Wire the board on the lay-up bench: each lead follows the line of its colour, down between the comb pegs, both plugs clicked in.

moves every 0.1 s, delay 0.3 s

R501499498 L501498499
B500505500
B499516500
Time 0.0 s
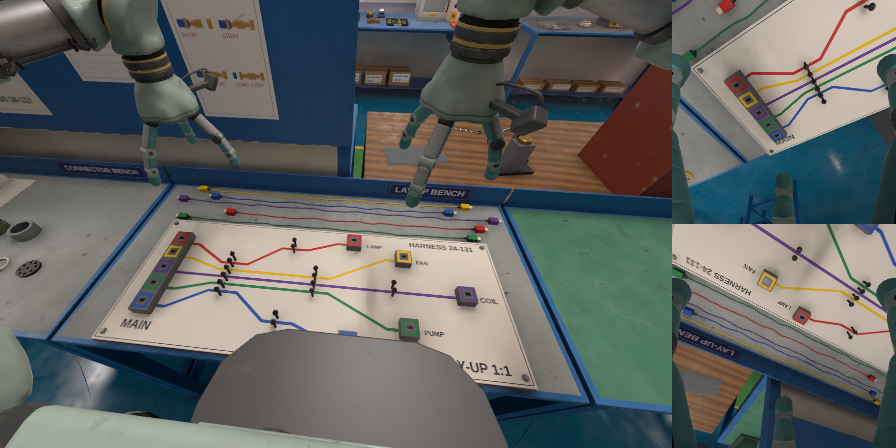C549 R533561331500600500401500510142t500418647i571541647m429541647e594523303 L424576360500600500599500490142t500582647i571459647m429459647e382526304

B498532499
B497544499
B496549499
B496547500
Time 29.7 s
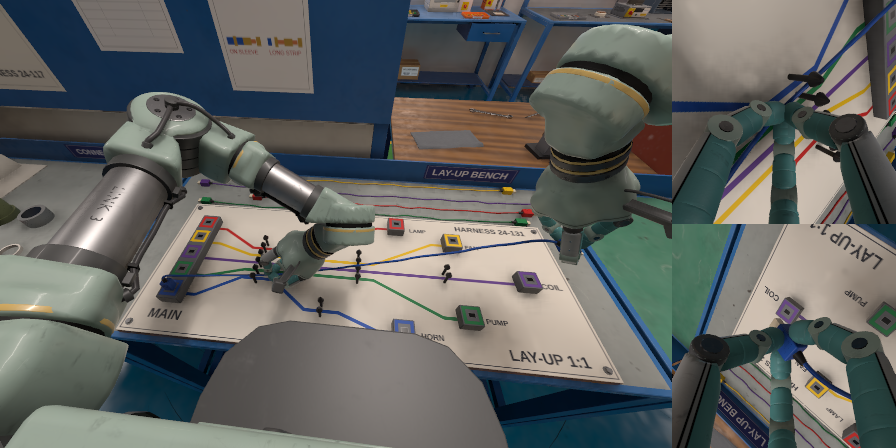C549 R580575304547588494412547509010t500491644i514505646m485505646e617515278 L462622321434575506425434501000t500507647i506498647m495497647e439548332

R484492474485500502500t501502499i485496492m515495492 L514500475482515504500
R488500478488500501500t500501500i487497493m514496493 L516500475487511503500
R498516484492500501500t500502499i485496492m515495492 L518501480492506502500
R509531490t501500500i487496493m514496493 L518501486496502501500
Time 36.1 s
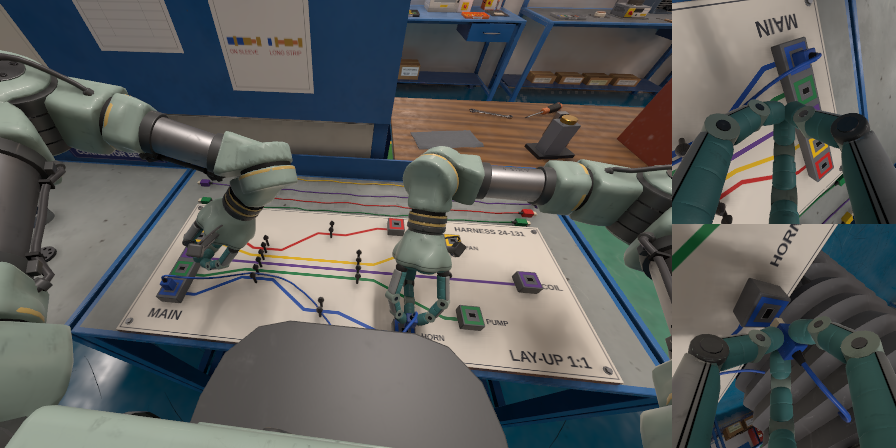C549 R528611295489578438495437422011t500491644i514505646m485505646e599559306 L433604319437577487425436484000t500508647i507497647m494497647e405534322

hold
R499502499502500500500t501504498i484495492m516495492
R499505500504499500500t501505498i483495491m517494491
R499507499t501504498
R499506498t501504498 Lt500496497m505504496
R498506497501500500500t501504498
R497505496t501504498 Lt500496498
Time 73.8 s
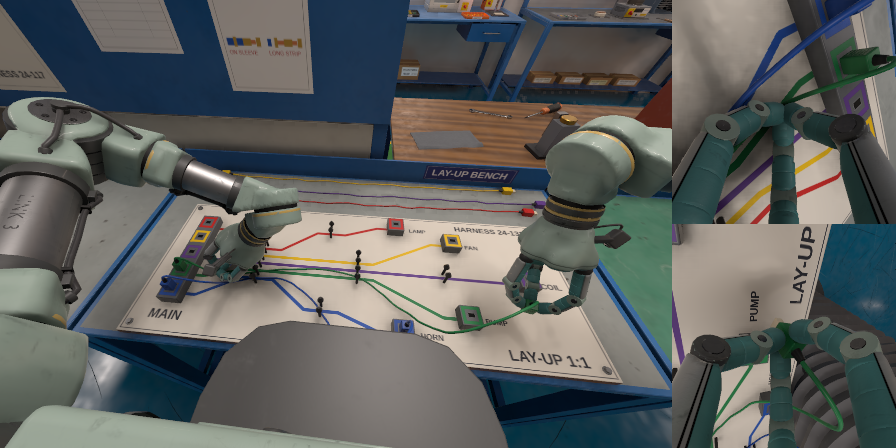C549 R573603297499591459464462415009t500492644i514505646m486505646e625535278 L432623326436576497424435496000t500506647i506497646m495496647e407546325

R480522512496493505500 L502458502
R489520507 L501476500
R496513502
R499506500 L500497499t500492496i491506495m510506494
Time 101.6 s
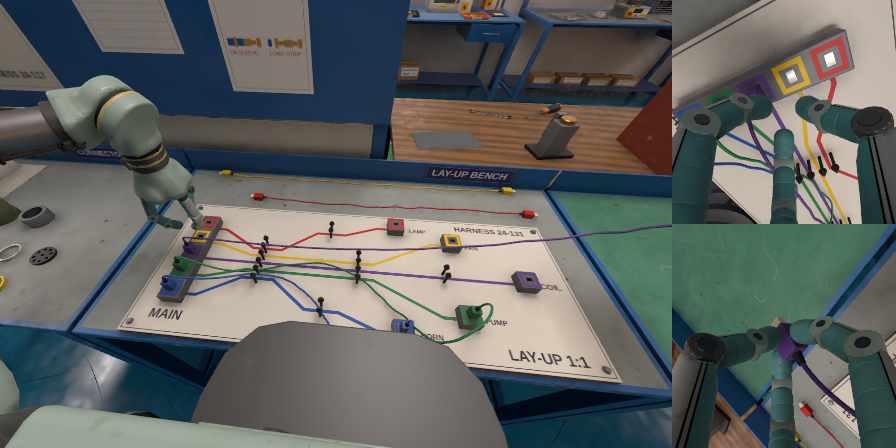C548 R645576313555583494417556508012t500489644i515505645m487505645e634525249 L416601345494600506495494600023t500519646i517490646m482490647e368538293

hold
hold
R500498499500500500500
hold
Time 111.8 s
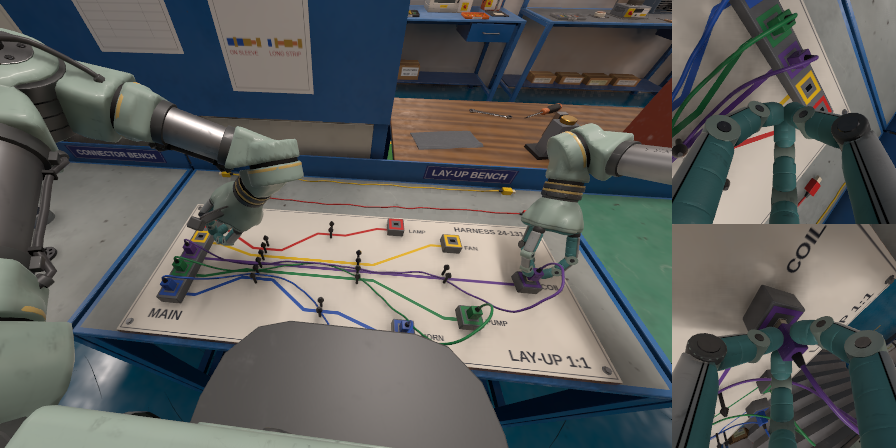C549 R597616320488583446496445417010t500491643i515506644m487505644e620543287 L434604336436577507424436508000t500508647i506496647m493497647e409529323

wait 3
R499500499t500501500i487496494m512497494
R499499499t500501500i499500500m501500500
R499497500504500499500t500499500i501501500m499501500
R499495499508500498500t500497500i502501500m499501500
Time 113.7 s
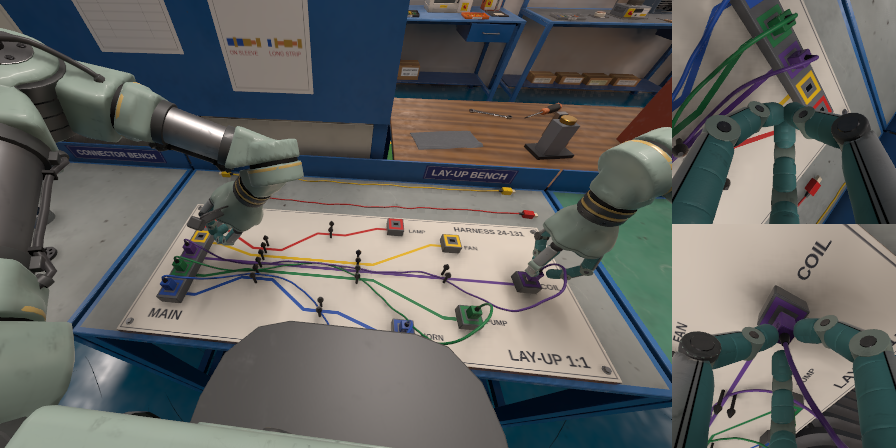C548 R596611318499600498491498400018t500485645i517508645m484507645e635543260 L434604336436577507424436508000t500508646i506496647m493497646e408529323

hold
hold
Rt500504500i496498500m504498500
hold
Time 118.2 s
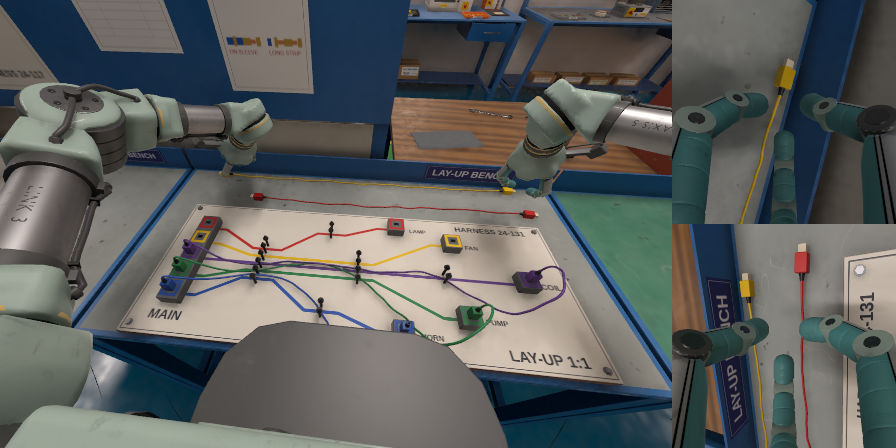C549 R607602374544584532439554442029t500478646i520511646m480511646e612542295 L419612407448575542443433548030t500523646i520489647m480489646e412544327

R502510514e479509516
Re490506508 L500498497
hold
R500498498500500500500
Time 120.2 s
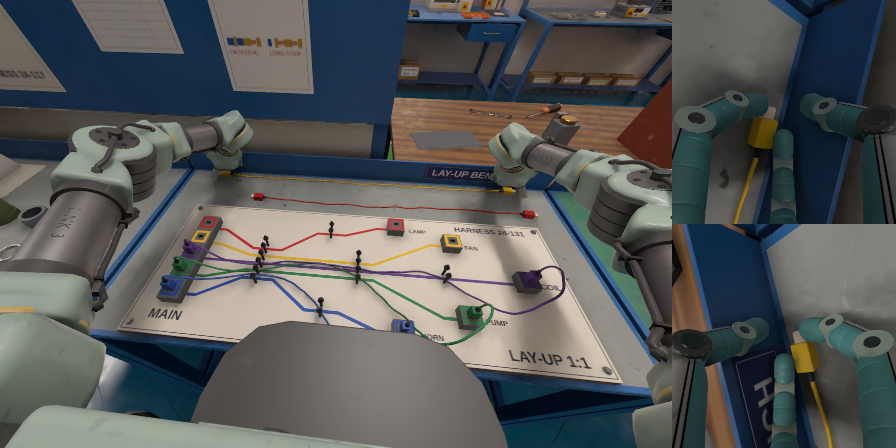C549 R627624396558575532435567464028t500478646i520511646m482511646e595561309 L403624419449574543443433548028t500523646i520489647m483489646e414558328

R495501482509523510500m498502501 L501502482504476488500m496497502
R493500486510526511500 L504501485504473487500
R491499492510527511500 L506500490504472486500
R492501497508521509500m500504500 L507501495503477489500m500495500
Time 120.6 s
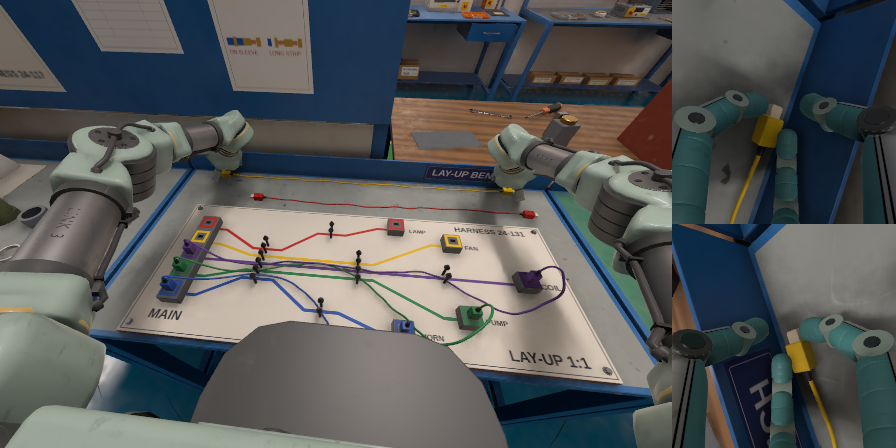C549 R626625394558576529427564477029t500478646i520511646m479509647e597561307 L403624416449577538433436538030t500523646i520489647m479493647e414557328

R494502499506515506500 L506502497502484492500m501495500
R497501498m501503500 L503502497501492496500m502496500
Rm501500500 Lm501499500
hold
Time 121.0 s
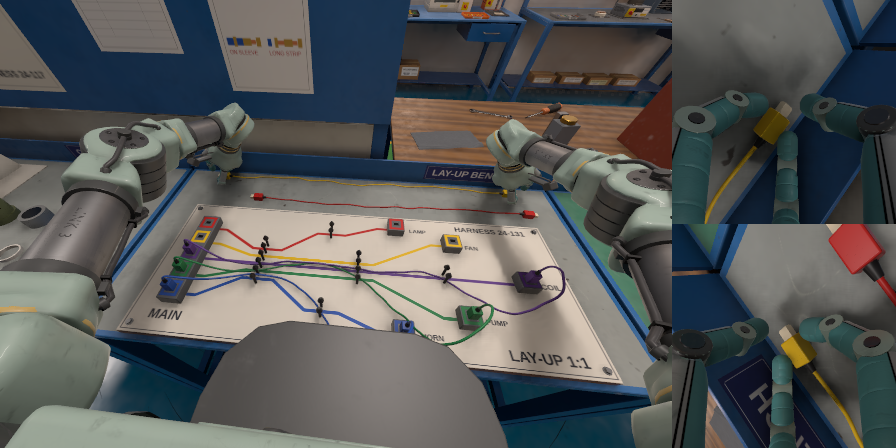C549 R624625391556580521417556505030t500478646i520511646m479512647e593562309 L405625413451583527417446514031t500523646i520489647m478489647e420560329

R499498498500500501500 Lm500501499
hold
Rm501499499 Lm499501500
Lm498501500
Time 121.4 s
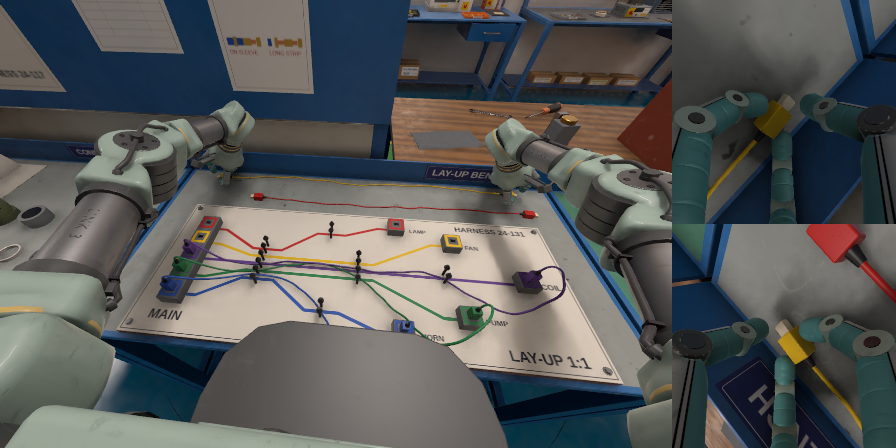C549 R624626391556581520417555510030t500478646i520511646m480512647e593562310 L406626413452584526415448509030t500523646i520489647m481487647e421560330

Rm501499500
Lm498501500
hold
hold
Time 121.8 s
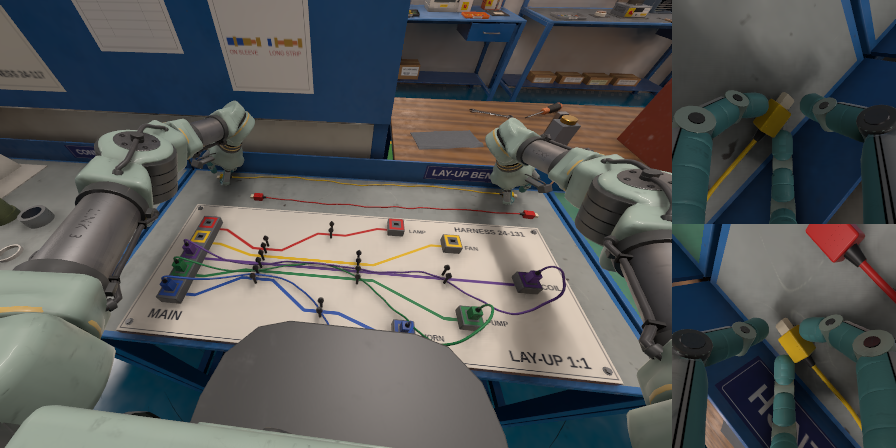C549 R624626391555581520416554510029t500478646i520511646m481512646e593562310 L406626413452584526415448509030t500523646i520489647m481488646e421560330

R497499499t500505500i496498500m505497500 L501498498t500496500i495502500m503503500
R495499500 L503498499
R495500501t500505500m505497500 Lt500496500i495503500m503503500
R497499500500499499500t500502500i500501500m501499499 L502498498500500500500t500496500i499500499m499500500
R499499498500494499500t500501499i497499499m504498498 L500498496500506501500t500499500i497501499m501500500
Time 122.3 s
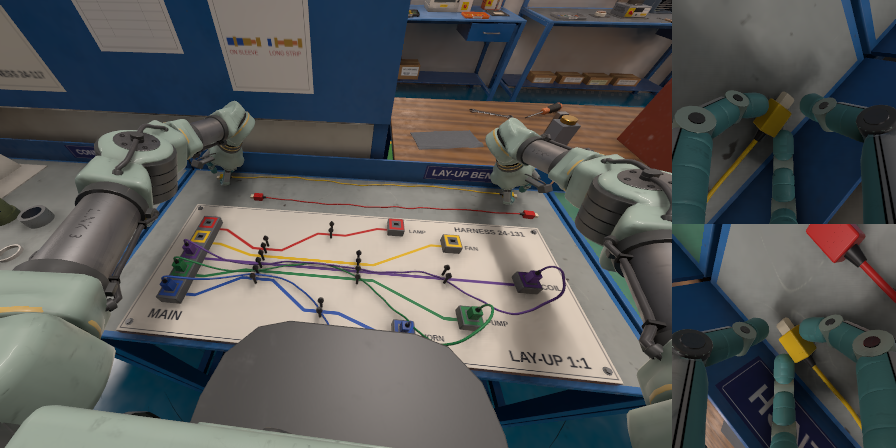C549 R623626391555581520417554510025t500480646i518510646m483510647e592562310 L406626413452584526415448510026t500521646i518490647m482489646e421560330

R500499497500488499500 L500498495500513502500t500499499i495502498m503501499
R501499496500480498500t500502499i495498498m505498498 L499498493500521503500
R500498495499474498500i496498499 L500499492500524505500t500499499i495502498m504502498
R500499495499472497500 L500500493499518510500t500499500
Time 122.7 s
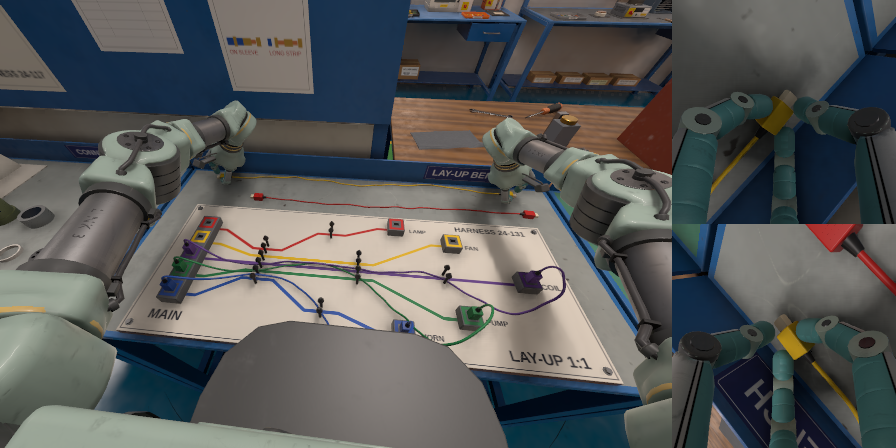C549 R622626392555581522417555507020t500483646i517509646m485508646e594562309 L407626413452584527416448512021t500517646i517491647m484491647e419559329

R500499496498474495500i496499499m504499499 L503502495499508516500
R499501498497484490500 L504505497500497522500m504501499
R498504499496496484500e482499513 L506506499501490526500
R496505500496506479500e462502527 L505506499501488524500
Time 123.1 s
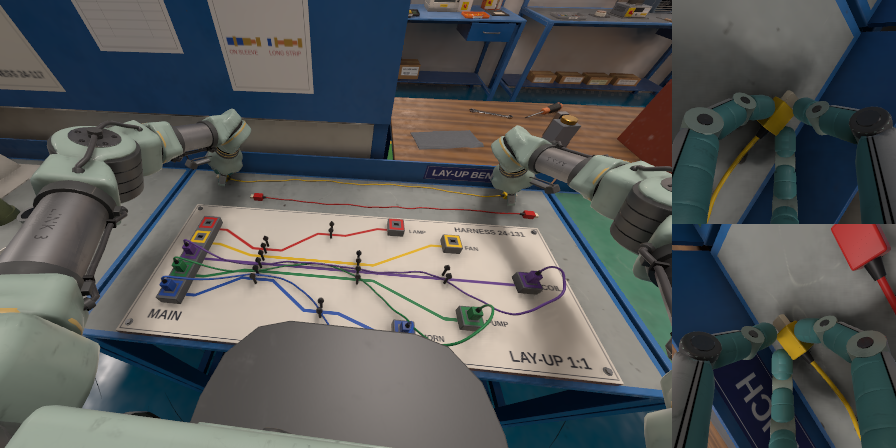C549 R622626391549580535419557484018t500485645i517508647m485507646e605561302 L407626412454580537425442531019t500517645i516492646m484492646e411557327

R495505500496512476500e448507532 L504504499501489519500
R495504500497512478500 L502503498501493512500
R495503500498510482500
R496502499499507489500
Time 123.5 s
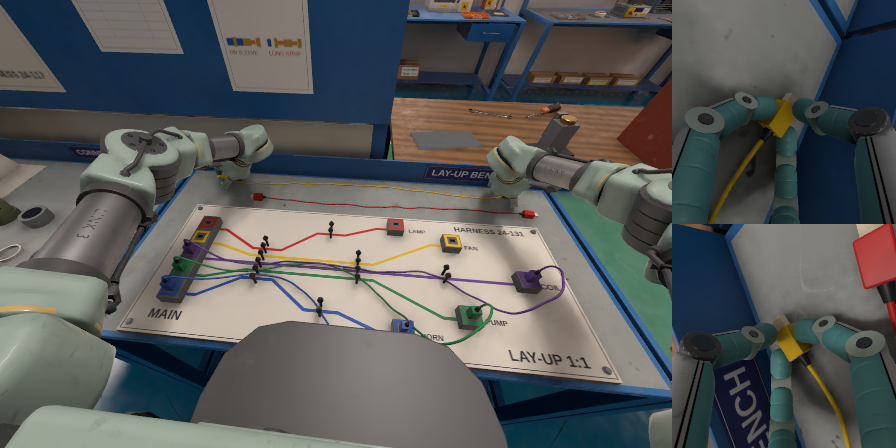C549 R622628392560572535432569476016t500485645i516506646m485506646e598560307 L407628412431565532440424525017t500516646i515494646m485494646e428564331

hold
R499500498500502498500
hold
hold
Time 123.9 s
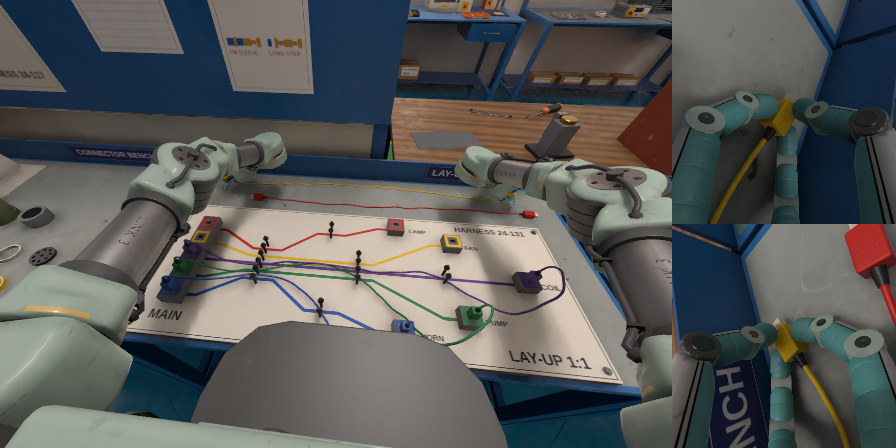C549 R621628392576559526444581481016t500485645i516505646m486505646e587564312 L408628412425558530446419521016t500516646i516495646m485495645e434567331

hold
hold
Rt500502500i495501499m506500498 Lt500498499i494500498m505500498
Rt500506498i489498496m511497495 Lt500494498i489503496m510502496
Rt500510495i484495492m516494491 Lt500490495i483506492m515506492
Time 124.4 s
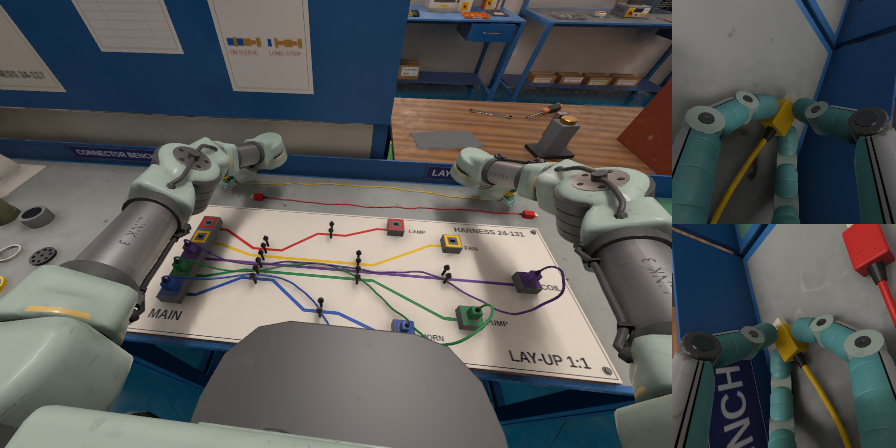C549 R621628392577558526445581482016t500485645i516506646m486505646e586564313 L408628412424558530446419521016t500516646i516495646m485495645e434567331

Ri484495492m516494491 Lm515505492
Rt500506497 Lm515504492
Rt500505498 Lt500495498i484504492
Rm516495492 Lt500496498m516504493
Ri484496492
Li483504492
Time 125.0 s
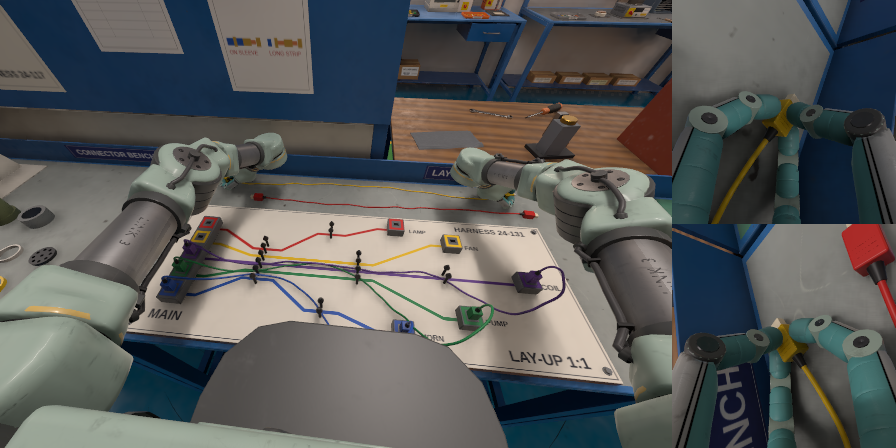C549 R621628392577558526445581482011t500490644i515504645m487504645e586564313 L408629412425559530445419521011t500511643i514497645m486496645e434567331

hold
Rm516496491
Lm516503492
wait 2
R498487493 L499489493
R496473488 L499479488i483503491
R495454482t500504498m517496492 L499465481
R494442478i483496492 L499456476
R495435475 L499451473m517503492
R495435473m517496491 L499450473t500497499
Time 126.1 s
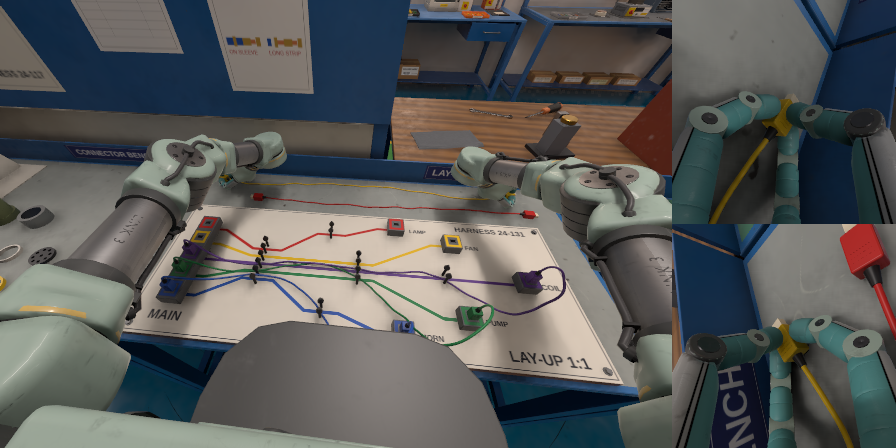C549 R621624389577559526444581482011t500490644i515505645m487504645e591558310 L408625410425559530445419522011t500511643i514497645m486496645e428560330

R495437471499501501500 L500453473497501498500
R495442469499502502500 L500458473495503497500i482503491m517504491
R495448464499503503500 L500465472490506494500
R496454458499505505500i483496491 L500472471487509491500
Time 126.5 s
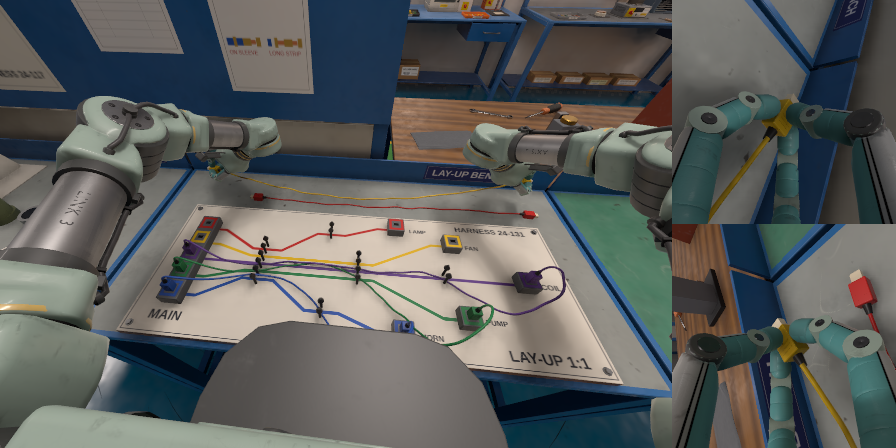C549 R619604382577558526445581482011t500490644i515505645m487504645e599540305 L408610402425559530445419521011t500511643i514496645m486496645e418543329

R497461452498507507500 L501479470482513488500
R498467447497508508500 L501486469478516486500m517503491
R499472444497508509500i483497491 L501490469475518484500
R499474443497509509500 L502493469474518483500
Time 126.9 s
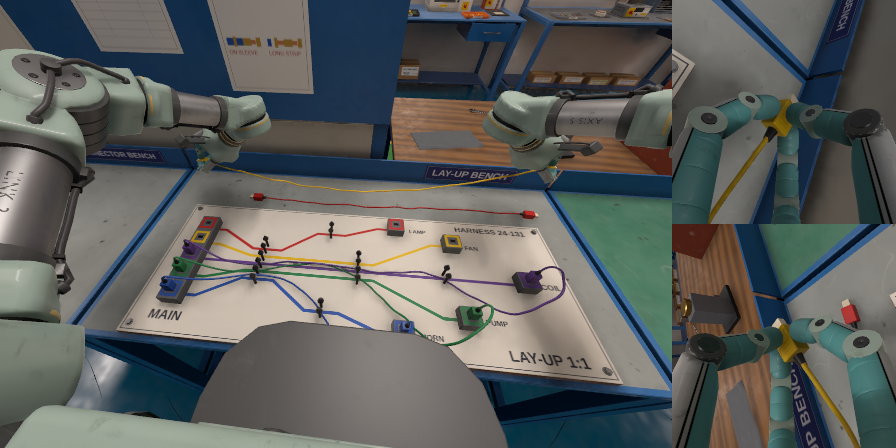C549 R617588370575562523441579483011t500490644i515505645m487504645e606527296 L408600393431567529442426534011t500511643i514496645m486496645e408531323

R499474443497509510500t500503498m518497491 L502493470474518482500
R498474443497509510500 L502494470474519482500t500498499m518503491
R497474442496509510500 L501494470474519482500
R496475442497509510500 L502494470474519482500
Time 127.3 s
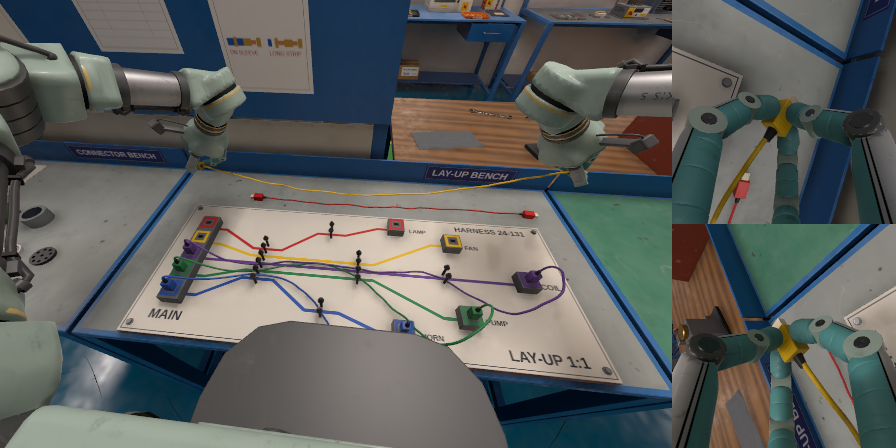C549 R617579353570569514432572487011t500490644i515505645m487504645e613518285 L409597383450584519441450563011t500510643i514496645m486496645e397527316

R494476443497509510500i482496491 L502496469474519483500i482503491
R493477445497509510500 L502498470474519483500
R491478447497509509500t500502499i482497491 L502502470474519483500
R491480449497509509500 L502506471474519482500
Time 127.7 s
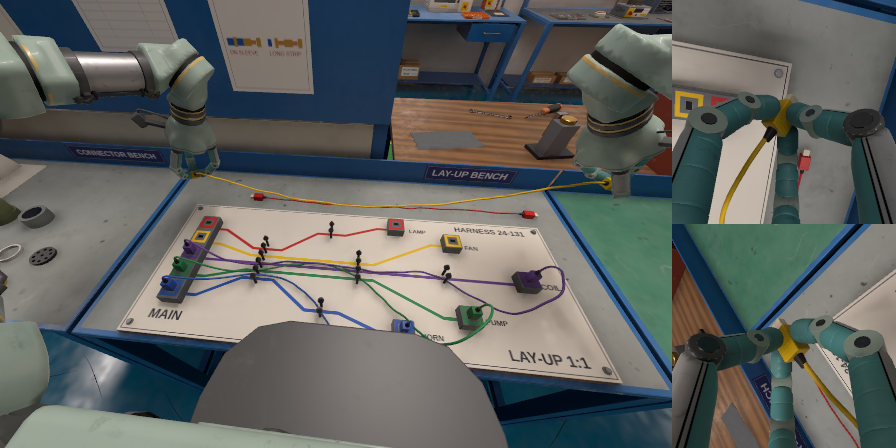C549 R616571334563577506423563491011t500491643i515505645m487505645e620513272 L411596373470596501450483585011t500510643i514496645m486496645e392526313

R490482451497508508500 L502511470474519482500
R490484453497508508500 L502514470474519482500e507518511
R489485454497507508500 L503516470474520483500e510521513
R488486456497507508500 L503518471475519483500e512524515
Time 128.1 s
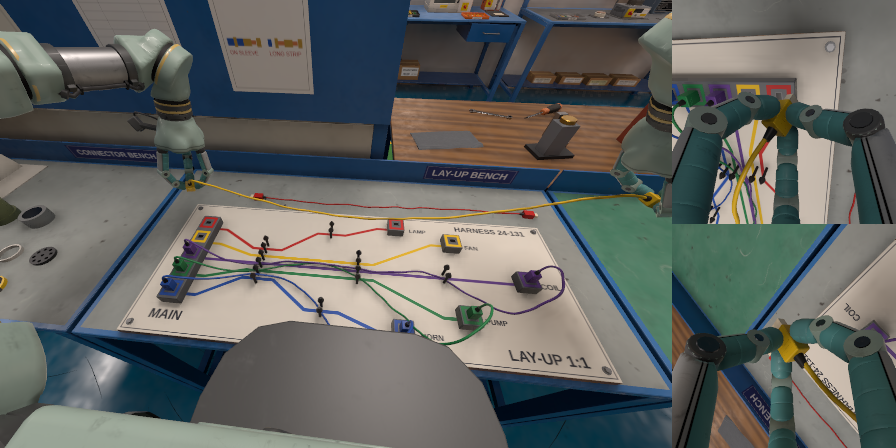C549 R613564317555584498416555498011t500490643i515505645m487505645e624510260 L412597363487596477469518593011t500510643i514496645m486496645e391528313

R487488463497506507500 L503522475478516486500i481502491e512527514
R488491472498505505500 L502524480483512489500
R489494483 L501524488490507493500
R491496492m518496490 L500521494
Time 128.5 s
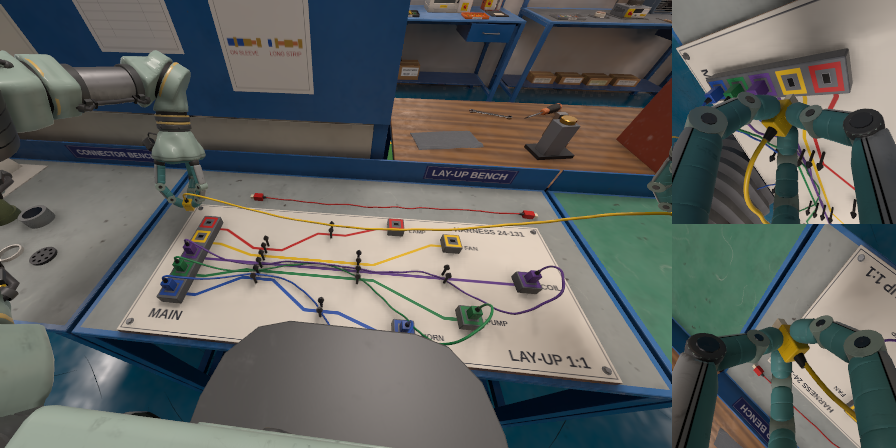C549 R609560302546588491412547503011t500490643i515505645m487505645e626509251 L413602353497587451496548587011t500510643i514496645m486496645e394535317

R494498497 L500513497t500499500m518502491
Rt500501500 L500506498
Rm518497491
hold
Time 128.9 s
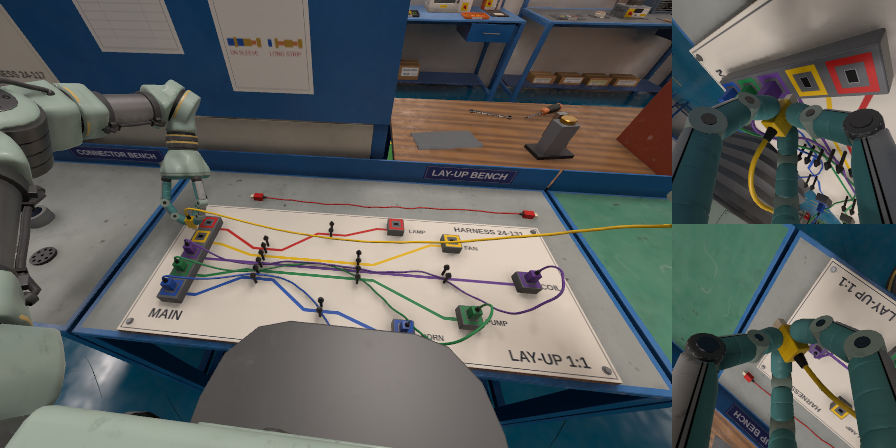C549 R605558296543589489410544505011t500490643i515505645m487505645e626509250 L413610349500581441507559581011t500510643i514496645m486496645e395541319

hold
hold
hold
R500499500 Lm519502490
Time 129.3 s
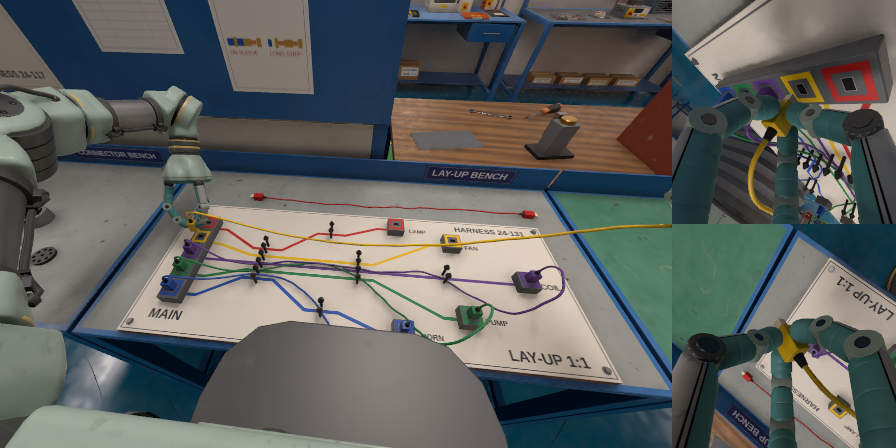C549 R605558296543589488410544505011t500490644i515505645m487505645e626509250 L413611349500581441507558581011t500511644i514496645m486495645e395541319

hold
Ri481498491
R500499499
Rm518497490
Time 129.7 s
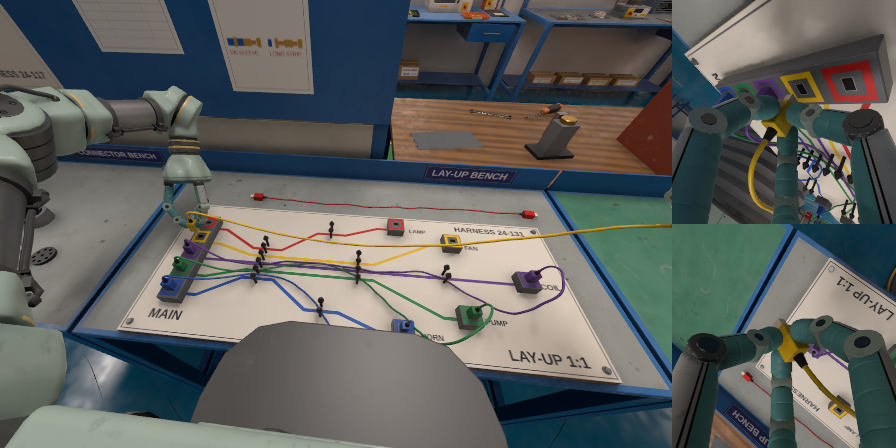C549 R605558296543589488410544505011t500490644i515505645m487505645e626509250 L413611349500581441507558581011t500511644i514496645m486495645e395541319

hold
hold
hold
hold
R498499499 L500503500503502501500
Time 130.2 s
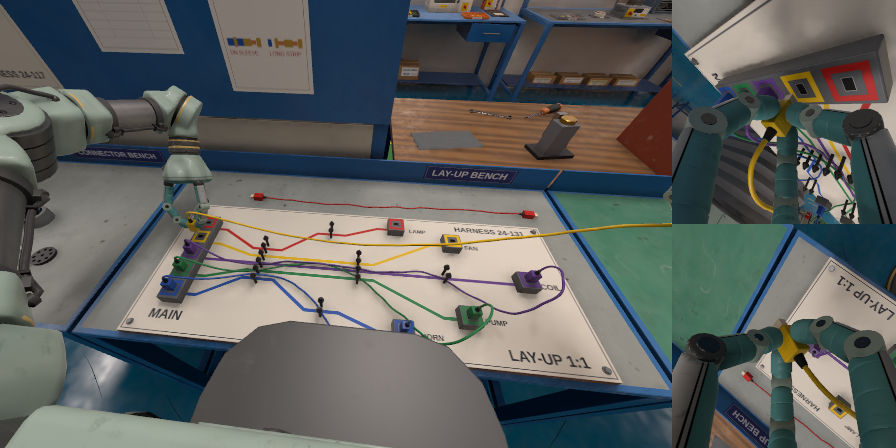C549 R605558297543589488410544505011t500490644i515506645m487505645e626509250 L413611349500581441507558581011t500510644i514496645m486495645e395541319

R495499499t500504498i477495487m523495487 L500506500506503502500t500496498i477505487m523505487
R492499499t500505498i476494487m524494486 L501508500506503502500i476506486m524505486
R490498499 L501507498t500496498
R489498500i476494486 L502506497
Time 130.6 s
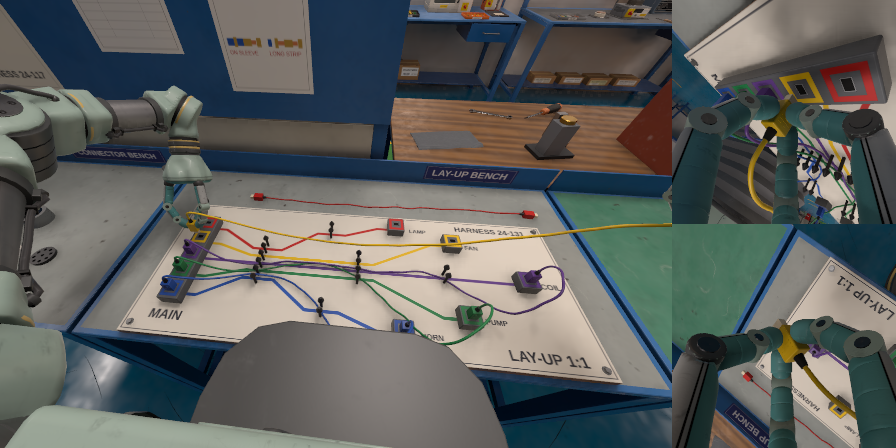C549 R604559297543589488410544505010t500491643i515506645m487505645e626509251 L413613350497583444508556583010t500510643i514496645m486495645e394541318

R489498500500500501500 L502505496
R490498500m525494485 L501505496i475506485
R493498500 L500506497m525505485
R495499499t500503498 L500506499i476505486m524505486
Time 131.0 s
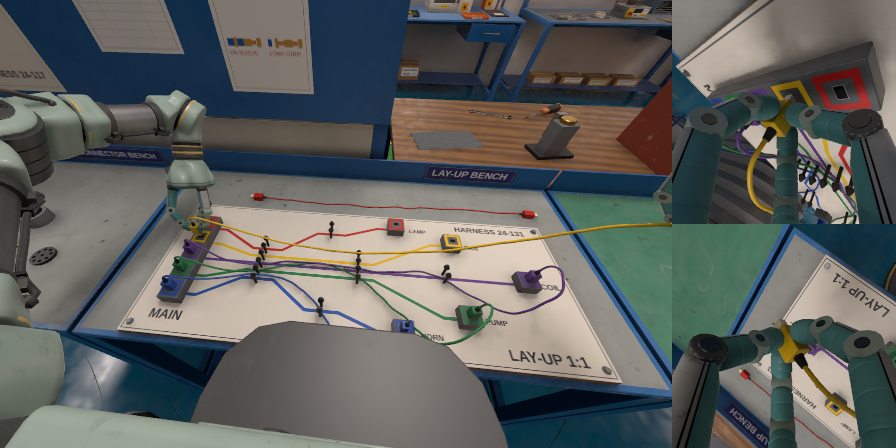C549 R601558297543589488410544505010t500491643i515506645m487505645e625508253 L414615349496584446508554584010t500510643i514496645m486495645e393542318

R498499499 L499507499t500498499
L499506499
L499505499
L499503499
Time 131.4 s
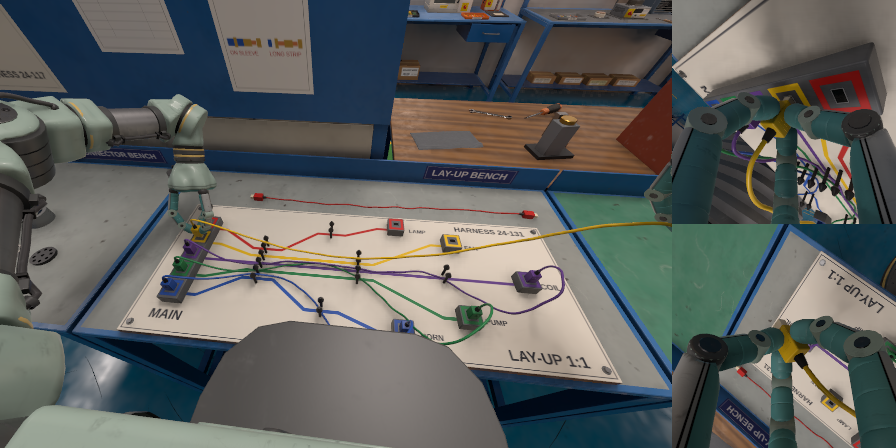C548 R599558297542590488410543505010t500491643i515506645m487505645e624508255 L414616349497584446508554584010t500509643i514495645m486495645e393544318

L499501498
Lt500499500
Rt500503499
hold
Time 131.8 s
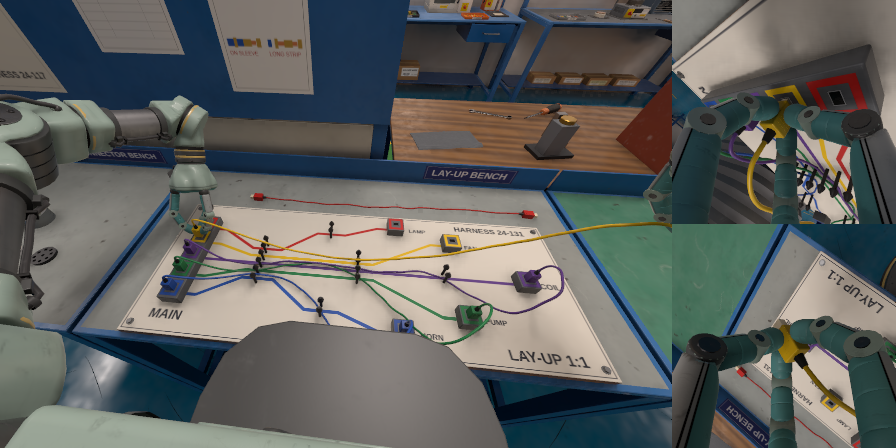C548 R599558297542590488410543505010t500491643i515506645m487505645e624508255 L414617349497584446508554584010t500509643i514495645m486495645e393544318

hold
hold
hold
hold
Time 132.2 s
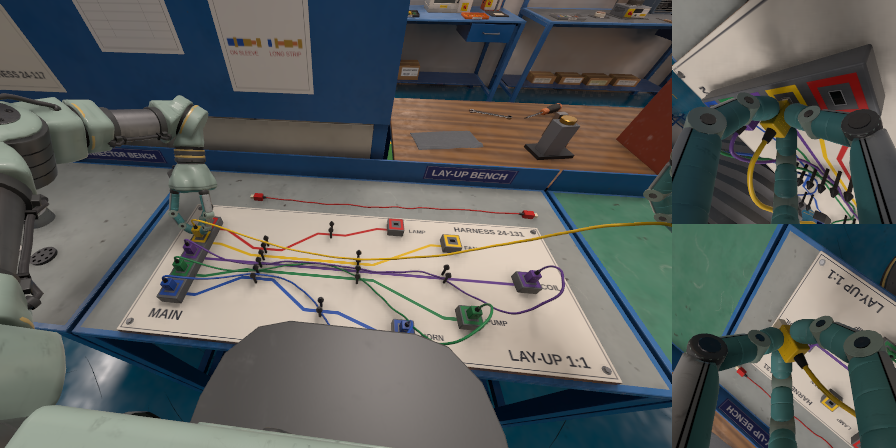C548 R599558297542590488410543505010t500491643i515506645m487505645e624508255 L414616349497584446508554584010t500509643i514495645m486495645e393544318

Lt500499500
Rt500502499 Li475505486
Rm525495485
Ri475495486 L499501499i481505490m519504490
L499500499t500500499i493502497m507501497
Ri476495486 L499499500501501500500t500501500i501500500m499500500
L499498500504501500500t500502500i502499500m499499500
L499496500508501500500t500503501i502499500m498499500
L499493498515500499500
L499490496521500498500t500502500
L499488493526500498500
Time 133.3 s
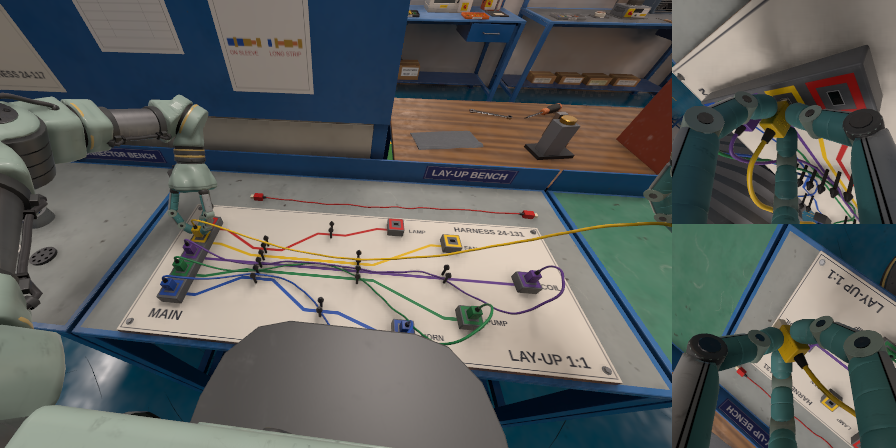C549 R599558297542590488410543505010t500491643i515506645m487505645e624508254 L414616349496586449509551585015t500511643i516494645m483493646e391543317

L499487492528500498500
L500487491527500498500m501500499
L500489491525500498500
L500492493520500498500
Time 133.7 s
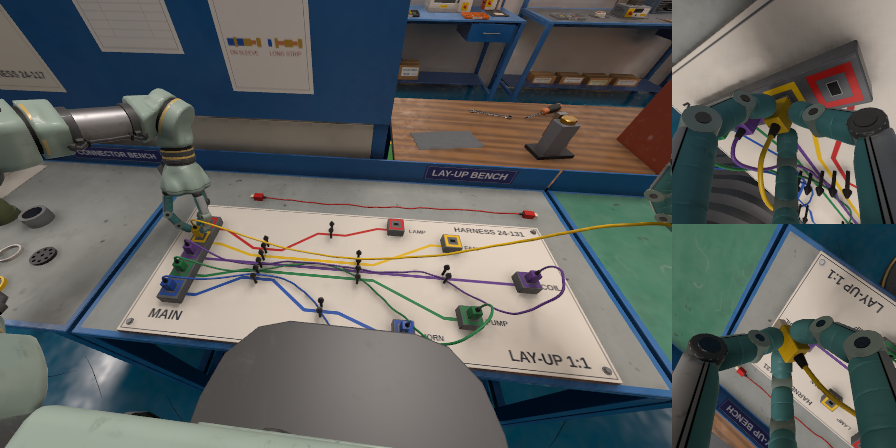C549 R599558297542590488410543505010t500491643i515506645m487505645e625508254 L414614349497596473510527596017t500513643i517494645m482493645e379541306

Rt500501499 L500495494514500498500t500502501i500499500m501499500
Lt500505502i500498500m500498501
Lt500505503i501497501m499497502
Lt500505502
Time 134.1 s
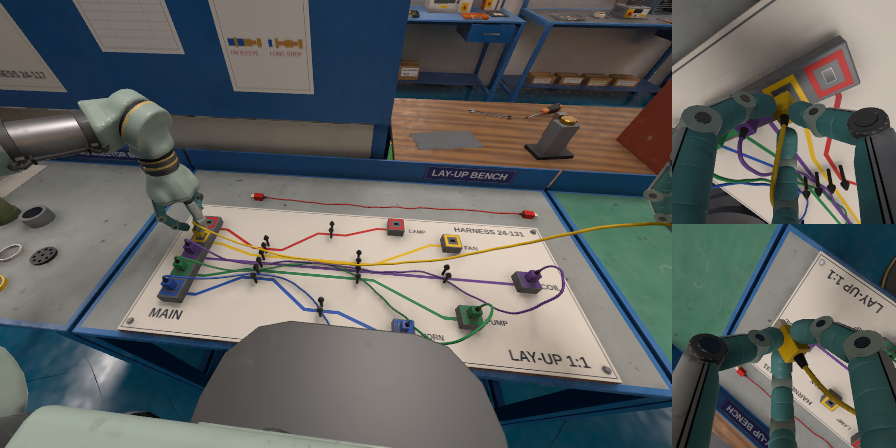C548 R599558297542590488410543505010t500491643i515506645m487505645e625508255 L414611348499600497510503599017t500513643i517494645m484493645e369542296

Ri475495486 Li501498501
hold
Rt500501500 Lm500499500
L500498499
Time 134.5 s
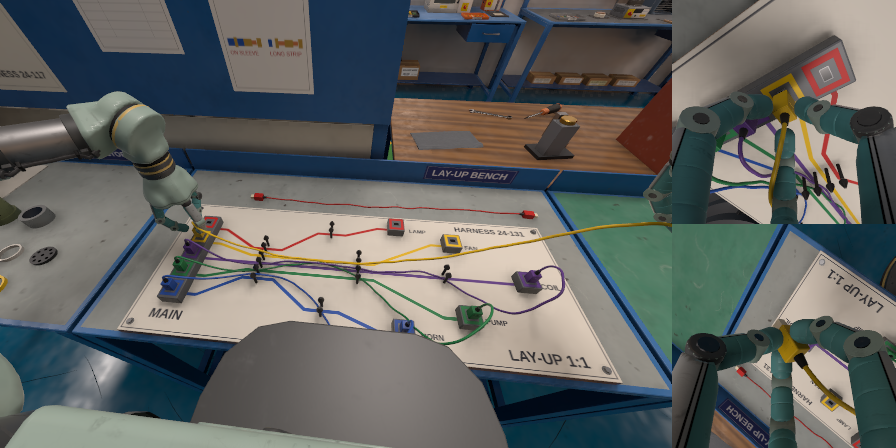C548 R599558297542590488410543505010t500490643i515505645m487505645e625508255 L414611347500600500510500599023t500519646i518491646m482491646e368543294

hold
Lt500501500
Lt500499500i498501500m502501500
L501498498t500496500i496502500m504502500
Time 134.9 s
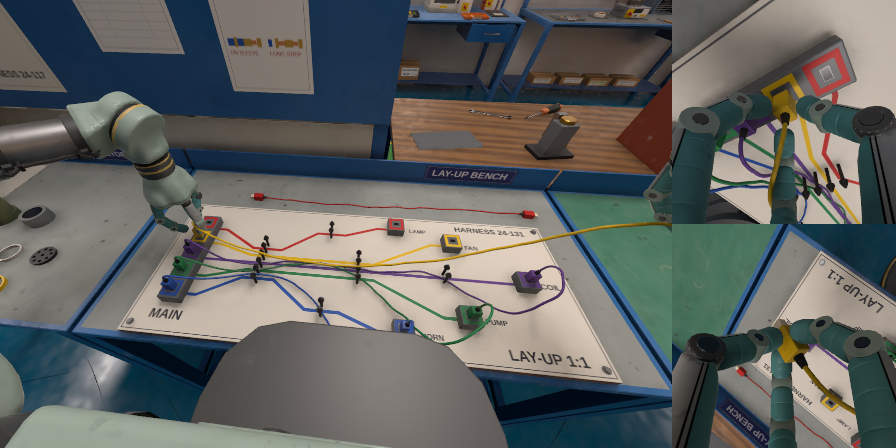C548 R599558297543590488410543505010t500490644i515505645m487505645e625508255 L414611347500600500510500599024t500520646i518490647m483490646e368543294

L502498498501500501500i496502500
Lt500496500i495502500m504502500
L502499499t500496500i495502500m504502500
Lt500496500i495502500m504502500
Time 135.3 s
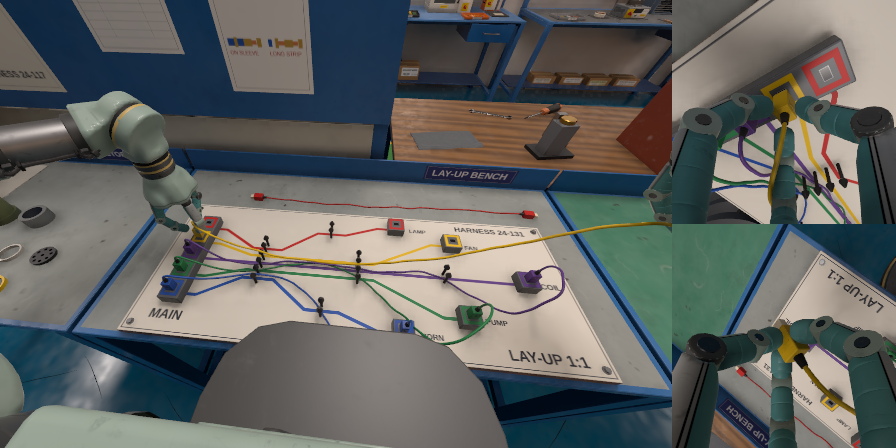C548 R599558297542590488410543505010t500490644i515505645m487505645e625508255 L414611347500600500510500599018t500517646i515492647m485492647e368543294

Lt500496501i496502500m504502500
L499500500t500499500i498502499m502501499
L498502501t500496498i492505496m508505496
L497504502t500491495i485508492m515508492
